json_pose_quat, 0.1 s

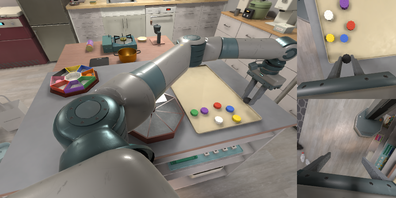R 438 -395 294, 0 0 -100, 0 100 0, 128. L 755 269 60, 1 0 -100, 24 97 0, 35. Base. Head 62 44. Camera 94 72 537, 33 63 -70, 88 -47 0
{"right": {"position": [0.438, -0.395, 0.294], "rotation": [0.001, 0.000, -1.000, -0.001], "gripper": 0.128}, "left": {"position": [0.755, 0.269, 0.060], "rotation": [0.003, 0.119, 0.993, 0.000], "gripper": 0.035}, "base": [0.000, 0.000, 0.000], "head": [1.083, 0.770]}

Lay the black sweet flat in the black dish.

{"right": {"position": [0.437, -0.396, 0.294]}, "left": {"position": [0.732, 0.291, 0.106], "rotation": [-0.001, 0.111, 0.994, 0.002], "gripper": 0.032}}
